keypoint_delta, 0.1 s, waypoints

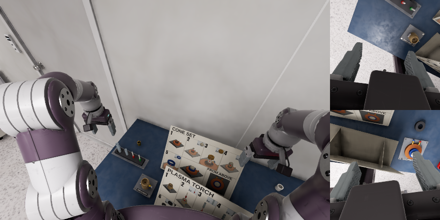R 332 507 247, 0 100 0, 100 0 -8, 94. L -275 531 409, 0 100 0, 99 0 -10, 77. Base. Camera 914, 0 70 72, 100 0 0

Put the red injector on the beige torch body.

R501500499499501500499501500 L520530480488500503512500497 B501500500
